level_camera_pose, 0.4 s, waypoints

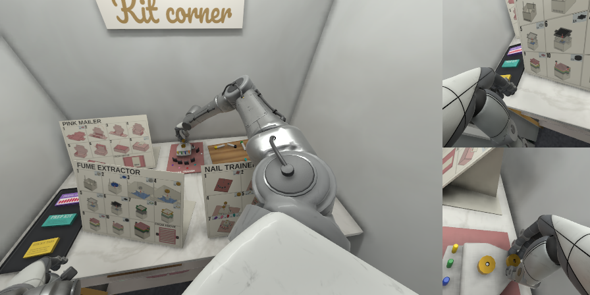R -240 592 744, 0 100 0, -88 0 47, 19, tips 16 34 134, 26 67 136, 7 70 135, -11 44 64. L -411 526 58, 0 100 0, 80 0 -61, 104, tips 9 10 133, 25 -112 135, 6 -113 135, -11 -113 131. Base. Head -53 41. Camera 659, 0 66 75, 100 0 0
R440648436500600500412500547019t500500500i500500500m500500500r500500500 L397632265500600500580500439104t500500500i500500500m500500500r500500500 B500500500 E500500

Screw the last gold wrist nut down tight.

R440648436501600500433501574003t500511497i499493498m500495498r500501497 E501500
